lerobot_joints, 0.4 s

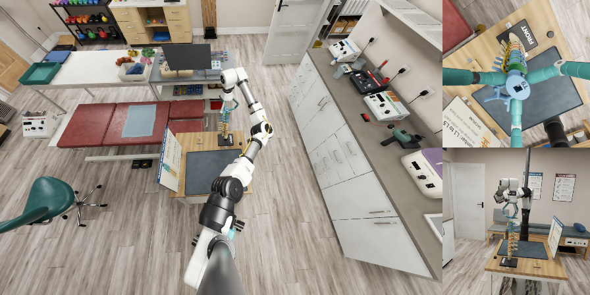R joints -53 72 85 71 -112 114 -4, 223 -779 1195, 1 -1 -100, -80 60 -1, 27, tips 0 -19 167, 17 10 167, -17 10 167. Torso joints 524. Base. Head -69 61. Camera -5 -76 2030, 17 -44 -88, -94 -35 0
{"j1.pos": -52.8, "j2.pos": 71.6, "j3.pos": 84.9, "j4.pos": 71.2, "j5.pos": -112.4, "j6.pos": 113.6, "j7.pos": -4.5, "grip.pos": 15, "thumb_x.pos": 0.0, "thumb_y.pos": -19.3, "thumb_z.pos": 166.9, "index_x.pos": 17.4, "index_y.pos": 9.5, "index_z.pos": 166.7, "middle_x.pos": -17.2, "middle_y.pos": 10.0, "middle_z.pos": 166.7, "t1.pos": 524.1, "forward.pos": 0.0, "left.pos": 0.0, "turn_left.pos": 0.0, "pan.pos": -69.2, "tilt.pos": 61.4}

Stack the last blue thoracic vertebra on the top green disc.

{"j1.pos": -52.4, "j2.pos": 70.2, "j3.pos": 82.0, "j4.pos": 72.0, "j5.pos": -111.6, "j6.pos": 110.8, "j7.pos": -4.0, "grip.pos": 7, "thumb_x.pos": 0.0, "thumb_y.pos": -14.7, "thumb_z.pos": 164.8, "index_x.pos": 11.4, "index_y.pos": 5.7, "index_z.pos": 163.6, "middle_x.pos": -11.0, "middle_y.pos": 6.3, "middle_z.pos": 163.6, "t1.pos": 524.1, "forward.pos": 0.1, "left.pos": 0.0, "turn_left.pos": 0.0, "pan.pos": -69.3, "tilt.pos": 61.4}
